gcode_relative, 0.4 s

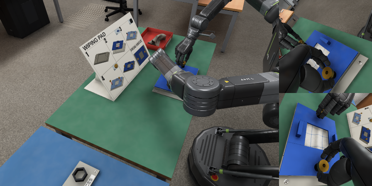R 457 -101 54, 0 -1 -100, 40 91 0, 31, tips 15 24 124, 24 70 125, 6 70 125, -10 41 65, -21 39 59. L 457 101 54, 0 0 -100, 39 92 0, 31, tips 16 -24 125, 24 -69 125, 6 -69 125, -10 -40 61, -22 -41 54. Base. Camera 316 836 720, 28 -65 -71, -91 -41 0

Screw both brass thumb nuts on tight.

T1 G91 G1 X-0.2 Y-0.7 Z0.3 A0.5 B0.1 C27.0 S30.6
T1 M100 (ring) 0.1 -0.9 1.5
T2 G91 G1 X-0.8 Y-0.1 Z-0.4 A0.5 B0.2 C27.0 S30.6
T2 M100 (ring) 0.0 0.0 2.3
T2 M100 (little) 0.6 0.0 3.2
